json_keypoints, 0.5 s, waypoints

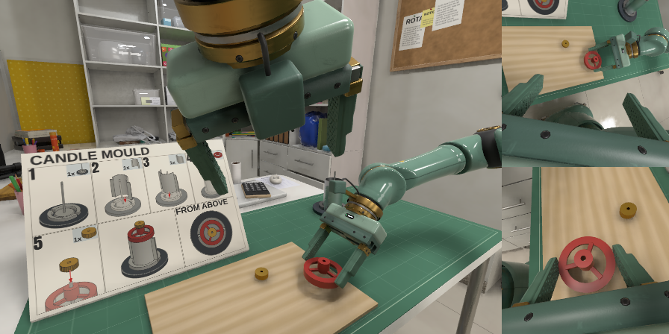R 456 -63 806, 8 72 -69, 99 -10 1, 73. L 385 130 1053, 35 -53 -77, -51 -80 31, 110. Camera 213 289 1105, 78 -58 -24, -59 -80 0
{"right": {"points": [447.0, -150.3, 888.7, 410.1, -58.8, 806.1, 502.5, -68.1, 806.7]}, "left": {"points": [342.8, 193.0, 1145.9, 351.9, 77.9, 1073.1, 418.6, 182.0, 1033.0]}}

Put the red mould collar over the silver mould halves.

{"right": {"points": [469.8, -245.8, 949.1, 495.7, -152.7, 866.8, 558.4, -207.2, 866.7]}, "left": {"points": [342.7, 192.8, 1145.9, 351.9, 77.8, 1073.0, 418.6, 181.9, 1033.0]}}
